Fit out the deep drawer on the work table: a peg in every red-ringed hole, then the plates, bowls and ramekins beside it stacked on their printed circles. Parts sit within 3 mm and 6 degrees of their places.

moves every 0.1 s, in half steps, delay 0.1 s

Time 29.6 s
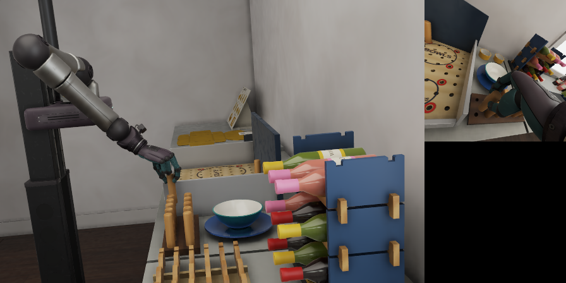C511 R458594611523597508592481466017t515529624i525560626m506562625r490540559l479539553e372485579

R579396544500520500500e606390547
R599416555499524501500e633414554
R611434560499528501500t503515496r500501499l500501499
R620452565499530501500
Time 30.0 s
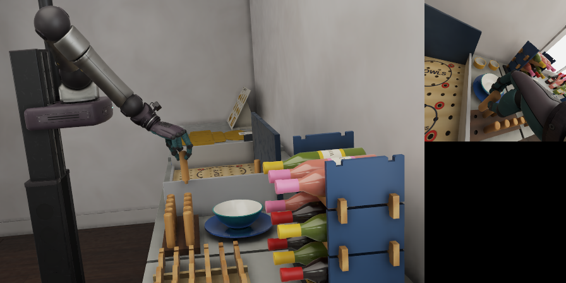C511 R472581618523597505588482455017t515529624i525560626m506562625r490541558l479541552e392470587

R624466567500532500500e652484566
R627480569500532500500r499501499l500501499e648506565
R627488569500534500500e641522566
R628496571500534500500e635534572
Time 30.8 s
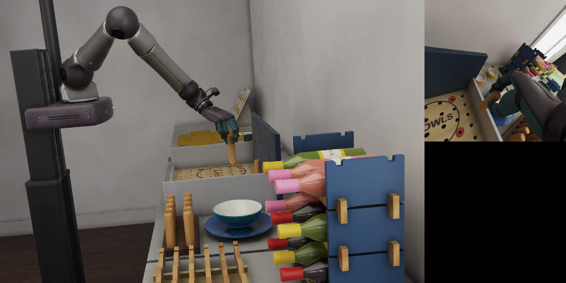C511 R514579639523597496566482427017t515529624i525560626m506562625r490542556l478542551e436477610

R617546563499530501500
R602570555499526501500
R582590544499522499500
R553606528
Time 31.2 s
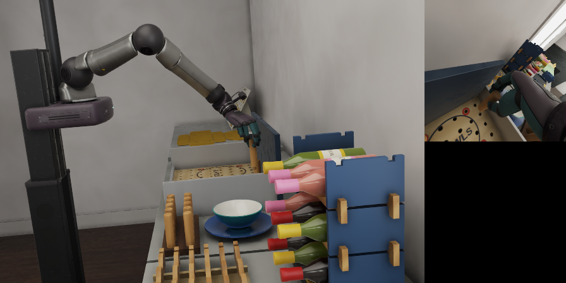C511 R531589649521598493554482418017t515529624i525560626m506562625r490542556l478542551e451492624

R526608513
R509598503e519582523
R500578500e512562517
R499550499500500500500e504542507
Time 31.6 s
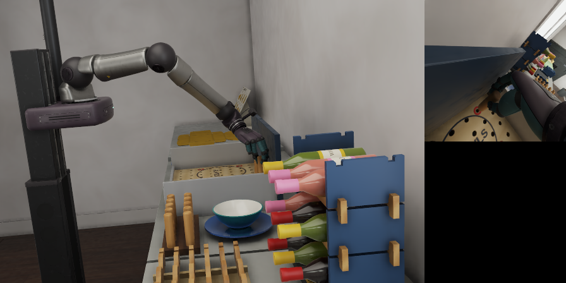C511 R535605650521597492551482416017t515529624i525560626m506562625r490542556l478542551e455505630

Re503520506
R497508500
hold
hold
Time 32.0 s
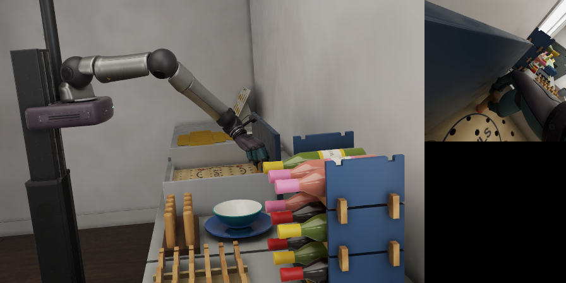C511 R535608650521597492552482416017t515529624i525560626m506562625r490542556l478542551e456508631

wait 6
R497498497
hold
hold
R498500496
R500502494
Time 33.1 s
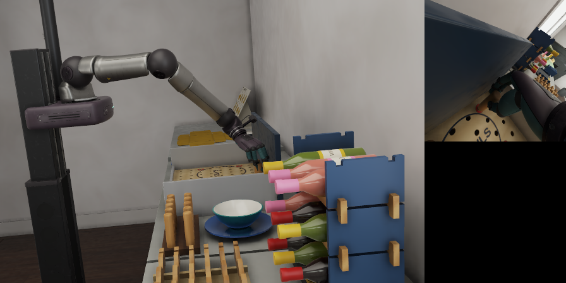C511 R535608650521597492552482416017t515529624i525560626m506562625r490542556l478542551e456508630

R500504494
R500508497
R499510499
R497512500
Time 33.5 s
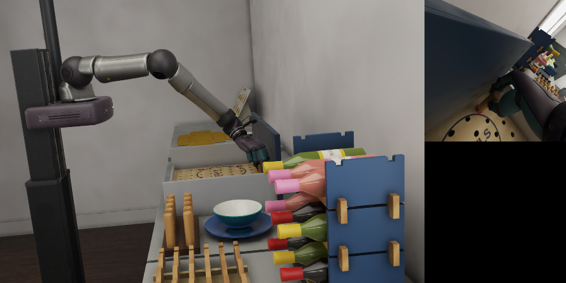C511 R535609649521597492552482416017t515529624i525560626m506562625r490542556l478542551e456509630

R499508499
R499506499
hold
hold
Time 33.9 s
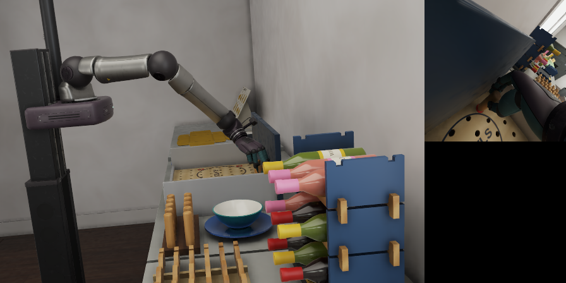C511 R535611649521597492551482416019t516528624i525560626m506562626r490542556l478542551e456509631

hold
Rt502508498i499496499m500497499
R497500500t500499500i500499500m500499500
Rt500498500i500502500m500502500
R497494500t500496500i500504500m500504500
R497480500t500496500i500508500m500506500r500499502l500499501
R496460502t500497500i499508500l501498505
R496446502t500501500i499504500m500502500r500499506l500499503
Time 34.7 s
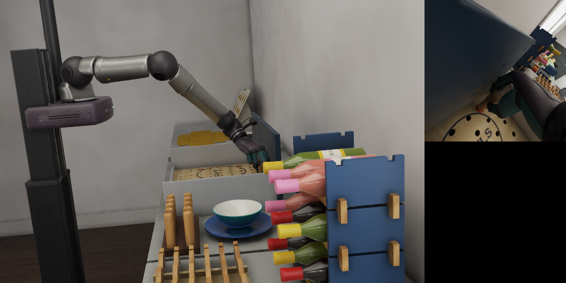C511 R535609649521597492552482416028t515524625i525566626m506567626r490541557l478541552e456508630

R496444502r500499504l501499505
R499456499l501499504
Rr500500502
Rr500500502l500499502
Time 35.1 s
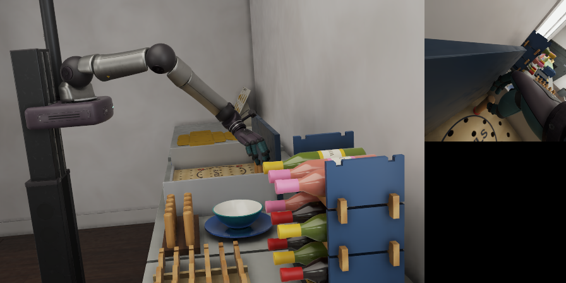C511 R535601650521597492552482416028t516525625i524569626m506568626r490540562l479539557e455502629

R497496500r500500502l500500502
Rr500500502
Rr500500502
R499498499503506503500t499505500i500493500m500494500
R499500499505516510500r500500501
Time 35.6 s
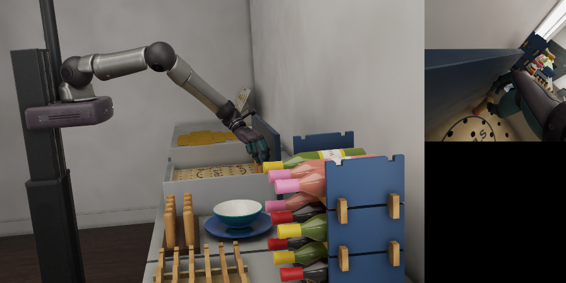C511 R535601650521597492551482416028t516526625i524568626m506568626r490540565l478539560e455502629

R501502499509526517500t500505500i500493500m500494500
R501502499511532521500t500505500i500493500m500494500
R500504500513532521500t500505500i500493500m500494500
R499504501513528518500t500505500i500492500m500494500
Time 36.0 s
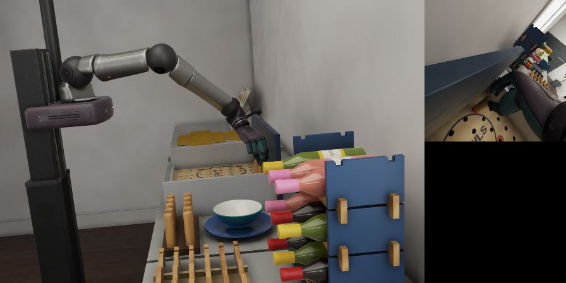C511 R535601649511599494541490409012t515532625i524559626m506560626r490540566l479539560e456505632

R497508500509522514500t500505500i500493499m500494500
R497514500t500505500m500494500
R500520500t500505499m500495499
R503524497t500505500
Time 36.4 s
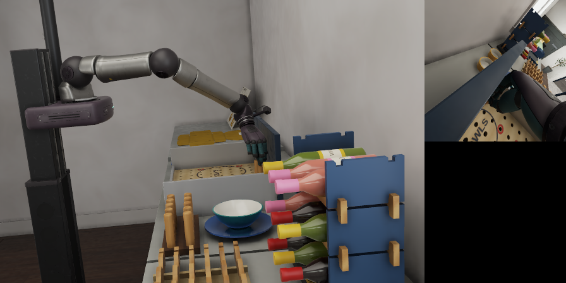C511 R535603650504600498530497405000t515538625i524551625m506552626r490540566l479539560e457508635

R503532497t500503499i499499500m500499499
R501544499t501507498i499498500m500498499r500500498l500500498
R500544500t501507497i499498499r500500497
R496536502l501500497
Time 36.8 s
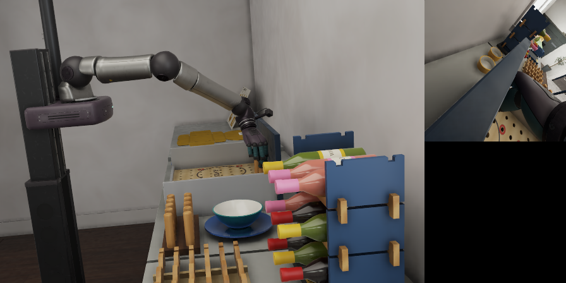C511 R536606649504600497530496405000t514539624i523548625m506549624r490540564l478539558e458511636

R493534502r500501498
Rr500501498l501501498
Rl500501498
hold
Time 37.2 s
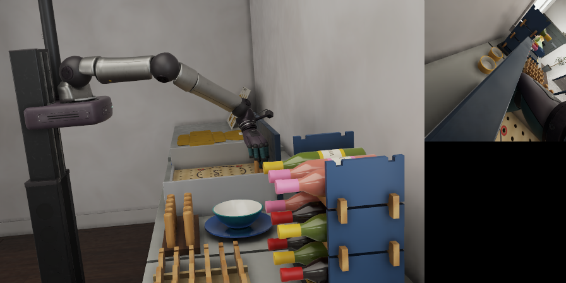C511 R536606649505600498530496405000t514540624i522547624m506548623r490541561l479540555e458511637

hold
R493498502t502504499i501502501m500502501
R490468499t501496500i502511502m500510502r500500502l500500501
R478456488501494501500t501486501i502521503m500516502r500499503l500500502e486464459
R461454472499486499500t500483501i501520501m500520501r500499503
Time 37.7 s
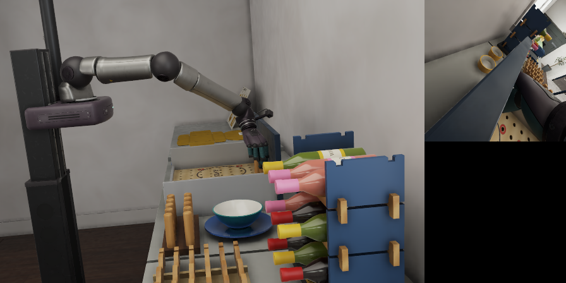C511 R535604649503600498530497405007t515536624i524557626m506557625r490540563l478540556e457509634

R435466453499478499500i499514500r500500502l500500502
R416480438497472500500t500493500i499506499r500500502
R404490430497468500500
R397496426497466500500l500499501
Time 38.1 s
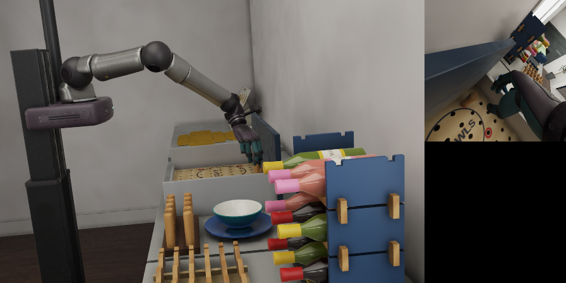C511 R524599640504600497543496410034t515523625i524571625m506571625r490540566l478540558e450499620

R393498424497466500500
R391498423497466500500e419448413
R390498422497464500500l501500501e412454415
R388500420496464499500e407454421
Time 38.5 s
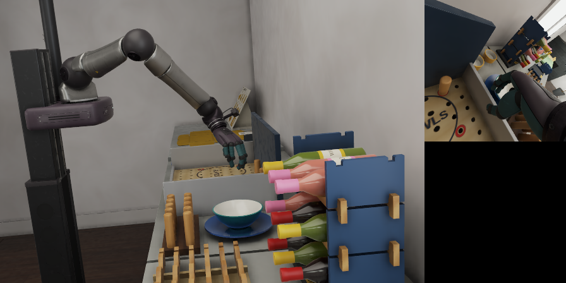C511 R507599628505600496560494420034t515522625i524571625m506572625r490540566l478539559e437490605

R387500419496462499500e401456427
R387502419496462499500e396464430
R387506419497462500500e386468432
R387508422497464500500e380480435
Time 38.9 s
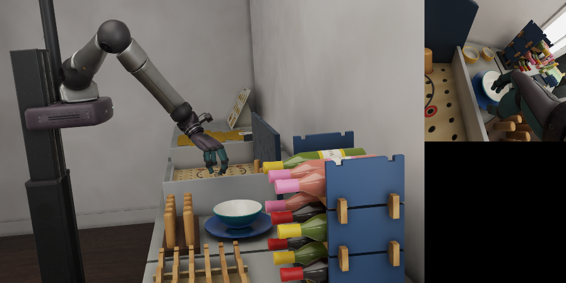C511 R490599614507600495575491435034t515522625i524571625m506572625r490540566l479540560e421483593

R389516423499464499500
R397520428497466497500
R416528443497472497500
R439532460499480499500
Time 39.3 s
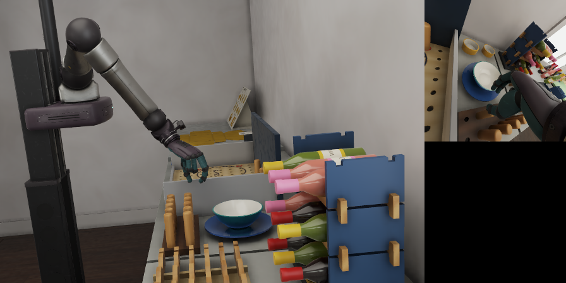C511 R472603601509599495587489452034t515522625i524571625m506572625r490540566l479540560e402483584

R465526478
hold
hold
R497500500
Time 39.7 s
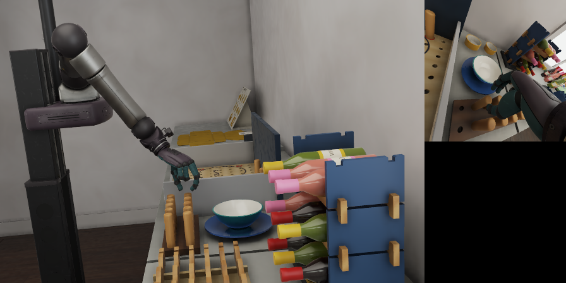C511 R469606599509599495589489455034t515522625i524571625m506572625r490540566l479540560e397486582

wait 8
R500500503
hold
hold
R499498501
hold
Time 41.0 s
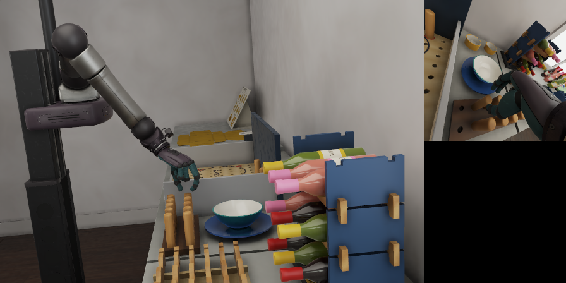C511 R469606599509599495588489455034t515522625i524571625m506572625r490540566l479540560e397486582

hold
R499518501
R497536503
R497550503e504554487
R497548503e502554489
R499534501e500540492
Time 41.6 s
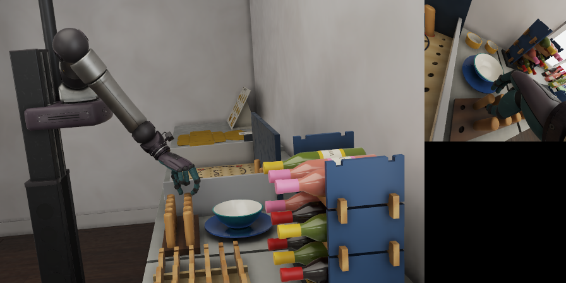C511 R469611599509599495589490455034t515522625i524571625m506572625r490540566l479540560e398492580

R499518501
hold
hold
hold
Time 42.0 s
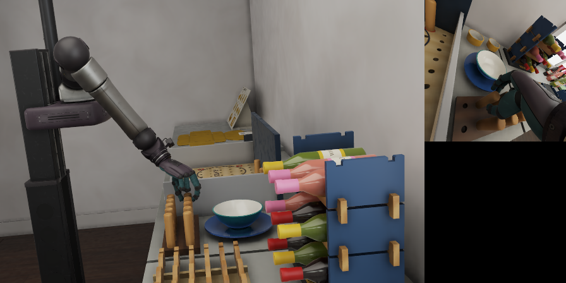C511 R469615599509599495589489455034t515522625i524571625m506572625r490540566l479540560e398495579

R499500501t500506500i500496500m500495500
hold
R499502501t500506500i500496500m500495500
Rt500505500i500496500m500495500
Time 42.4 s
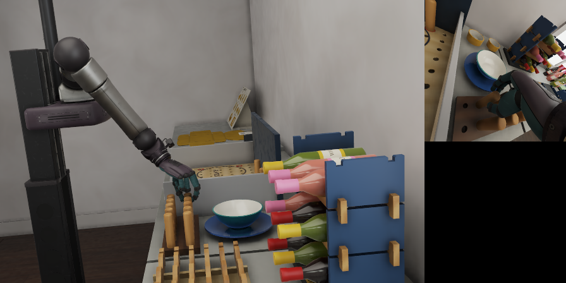C511 R469615599509599495588489455025t515528625i524567625m506567625r490540566l479540560e398495579

R499502501t500505500i500496500m500495500
R499502501t500505500i500495500m500495500
Rt500502499i500499500m500499499
R499498501t500508497i500498499m500497498r500500499l500500499
R499494501t501513495i499496498m500495497r500500497l500500497
R499486501t501516495i499494498m500493497
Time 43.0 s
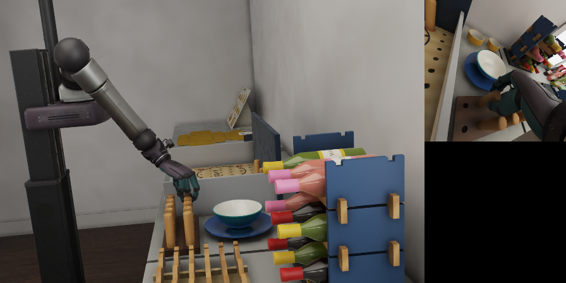C511 R469615599509599495588489455019t515530624i524565625m506564625r490540565l479540559e398496579

R499472501t501514496i499493498r500500497
R499456501r500500497l501500498
R499430504l501501498
R500406508r500500497l501501498e491406524
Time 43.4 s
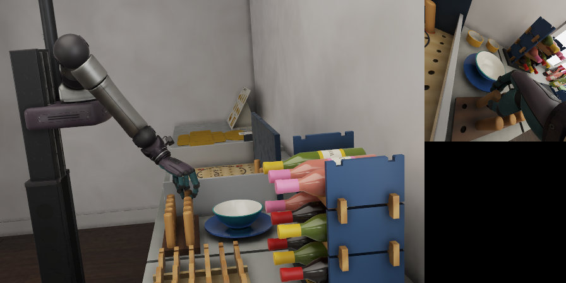C511 R469609599509599495588489455018t515531624i524564625m507564625r490540561l479540555e397489581

R505384527500496500500r500500497l500500498e494386538
R511376546500494500500e503378552
R521384574500490500500r500501498l500500498e519384562
R527398600500486500500e535400568
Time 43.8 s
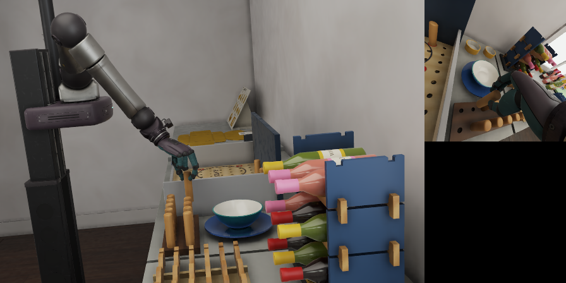C511 R471593603510599495589489456018t515531624i524564625m507564625r490540559l479540553e397471588

R534420619500484500500e550424566
R537438630500482500500r499501499l500501499e561444563
R540456639500480500500e571466559
R541470640500480500500e578480557
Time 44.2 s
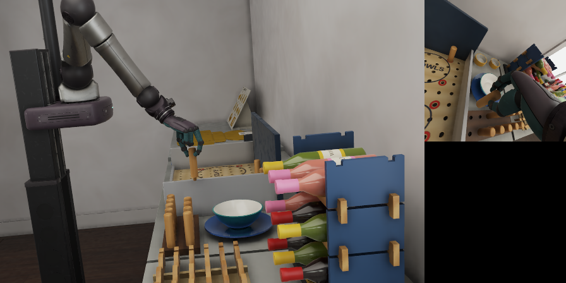C511 R476580622510599496593489464018t515531624i524564625m507564625r490541557l479541552e406460598

R541480643500480500500r500501499l500501499e582494555
R541488643500480500500e587504557
R542494646500480500500e588512558
R542496646500480500500e588518564
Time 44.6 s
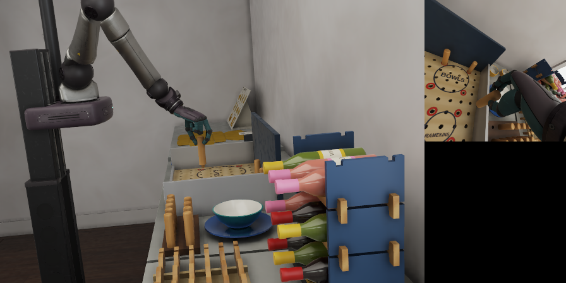C511 R483577645510599497596489475018t515531624i524564625m507564625r490542556l478542551e420460607

R542498646500480500500e586520567
R540498644500478500500e582522571
R541498643500478500500e577522575
R542498646500480500500e575524578
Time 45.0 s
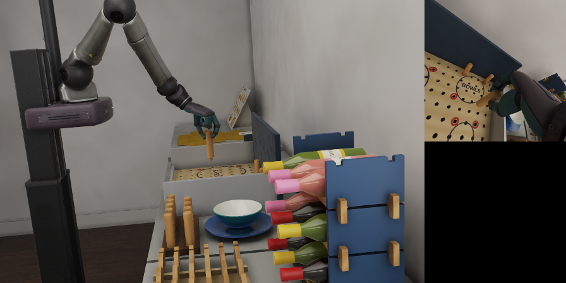C511 R490577669510599498598489486018t515531624i524564625m507564625r490542556l478542551e434463619

R543498644500480500500e569526581
R542500646500480500500e565528583
R541500643501480499500e559530586
R541498643501480499500e554530586
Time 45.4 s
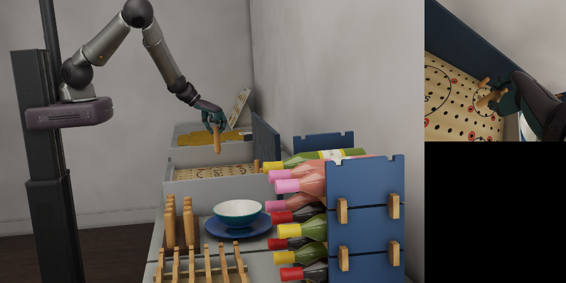C511 R497577692510599499599490498018t515531624i524564625m507564625r490542556l478542551e444467632

R541498643501480499500e548532589
R541498643500478500500e544536591
R541502643500478500500e540538592
R541504643500480500500e537544592
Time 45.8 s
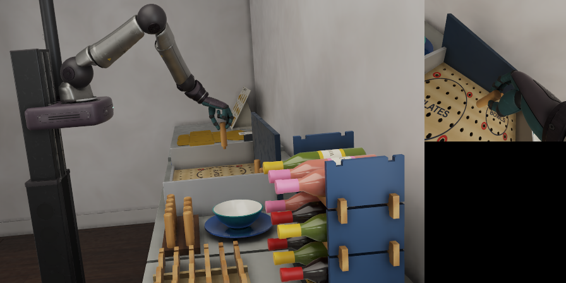C511 R504577716510599500599490509018t515531624i524564625m507564625r490542556l478542551e452473647

R541510643501480499500e534552595
R540516642501480499500e530558597
R541528637501480499500e527568600
R538542632501482499500t502513496r500501499e522574600
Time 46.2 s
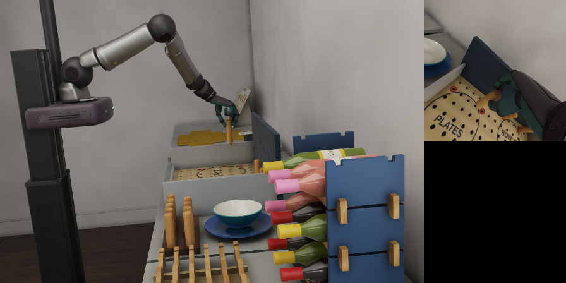C511 R511579739510600501597490520018t515531624i524564625m507564625r490542556l478542551e457481663

R535566618501484499500e519590597
R530588599501486499500
R521604566501490499500
R510610534
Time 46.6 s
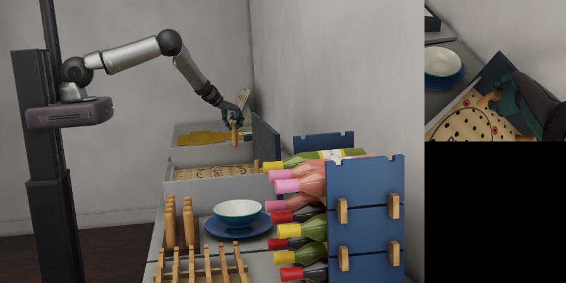C511 R517590758509600502595490529018t516531624i524564625m507564625r490543556l478542551e459496678

R502600510
R500582500
R500552497
hold
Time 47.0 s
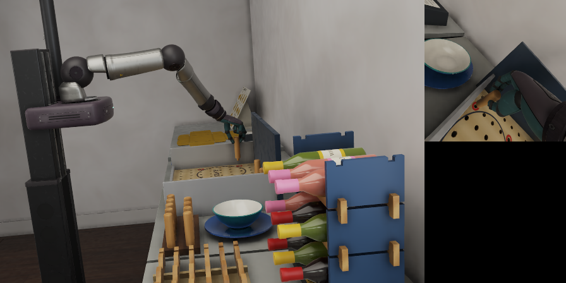C511 R518607761510599503595490531018t516531624i524564625m507564625r490543556l478542551e459506682

R497508497
hold
hold
hold
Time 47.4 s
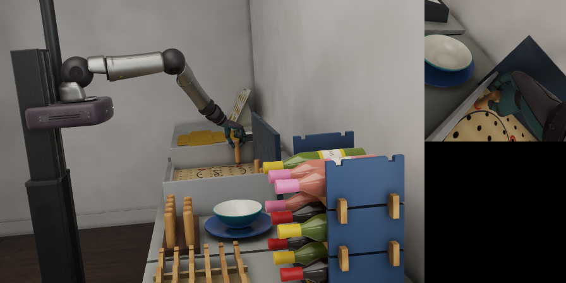C511 R518608761510599503595489530018t516531624i524564625m507564625r490543556l478542551e459507683

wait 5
R498496496
hold
hold
R497498497
R497498497
hold
hold
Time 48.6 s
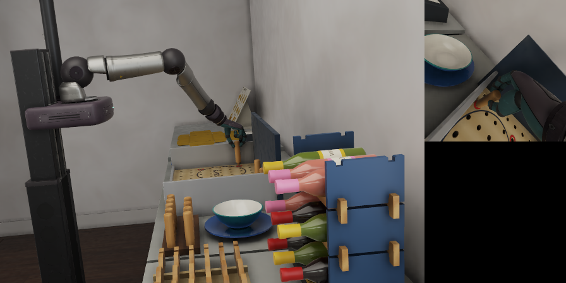C511 R518608761510599503595489531018t516531624i524564625m507564625r490543556l478542551e459507682

R500500497
R500502497
R500504497
R500506497
R500508497
R497510497
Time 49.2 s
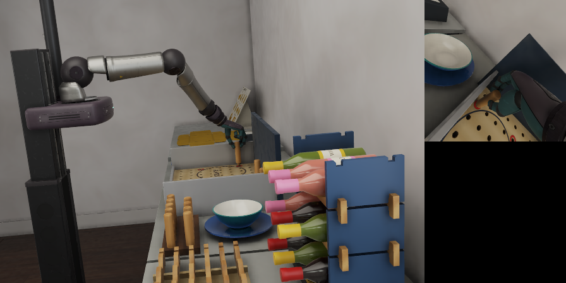C511 R518609761510599503595489531018t516531624i524564625m507564625r490543556l478542551e459508682

R497508497
hold
R497502497
hold
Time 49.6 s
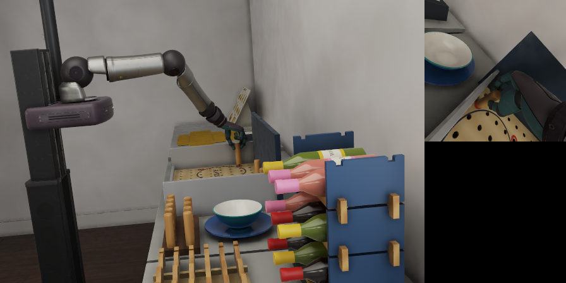C511 R518611761510599503595489530018t516531624i524564625m507564625r490543556l478542551e459509683

hold
Rt500506499i499496499m500497499
R499500499t500499500i500499500m500499500
R499498499t500498500i500502500m500502500
R499494499t500497500i500504500m500503500e503506494
R497480500i500503500m500503500
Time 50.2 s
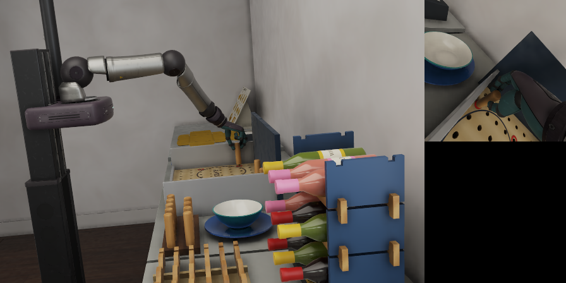C511 R518611761510599503595489531022t515529624i524566625m507566625r490543556l478542551e459509683

R497462500t500499500i500501500
R497446500t500499500r500499502l500499501
R497442500t500498500r500498506l501498505
R499456499r500499504l500498504
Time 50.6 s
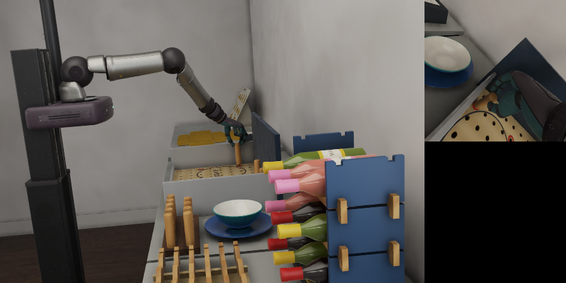C511 R518604761510599503595489531025t515527624i524567625m507567625r490541558l478541552e460505681

Ri500501500m500501500r500499507l501498505
Rl500499504
R497496497r500499505l501499504
Rr500500502l500500502
